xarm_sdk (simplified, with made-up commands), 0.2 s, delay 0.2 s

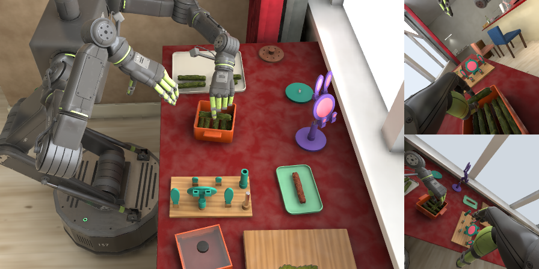R 299 -293 320, -1 0 -100, 100 -7 -1, 96, tips 15 -12 123, 21 106 124, 4 106 125, -13 107 122, -28 104 102. L 466 -148 95, -4 -37 -93, 9 92 -37, 5, tips 16 -32 124, 16 -60 125, 7 -45 64, -10 -41 58, -22 -41 52. Base. Camera 467 -1131 1142, -3 65 -76, 100 4 0
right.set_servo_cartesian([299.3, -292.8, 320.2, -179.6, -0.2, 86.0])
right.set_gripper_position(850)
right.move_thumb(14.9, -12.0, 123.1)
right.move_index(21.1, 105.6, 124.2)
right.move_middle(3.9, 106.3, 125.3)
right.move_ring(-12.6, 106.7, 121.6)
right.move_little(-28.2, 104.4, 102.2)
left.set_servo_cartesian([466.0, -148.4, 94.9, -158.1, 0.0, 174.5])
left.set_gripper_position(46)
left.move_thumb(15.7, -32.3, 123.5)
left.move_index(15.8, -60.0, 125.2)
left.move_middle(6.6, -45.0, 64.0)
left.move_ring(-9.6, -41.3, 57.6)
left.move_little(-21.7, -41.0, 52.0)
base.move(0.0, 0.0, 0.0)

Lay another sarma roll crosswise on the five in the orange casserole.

right.set_servo_cartesian([299.3, -292.3, 320.4, -179.6, -0.1, 86.0])
left.set_servo_cartesian([465.2, -148.6, 90.2, -158.0, 0.1, 174.6])
left.set_gripper_position(0)
left.move_thumb(15.9, -38.8, 122.2)
left.move_index(16.6, -54.5, 123.8)
left.move_middle(6.6, -45.0, 63.9)
left.move_ring(-9.7, -41.5, 57.5)
left.move_little(-21.3, -40.6, 52.2)
base.move(0.1, 0.2, 0.0)
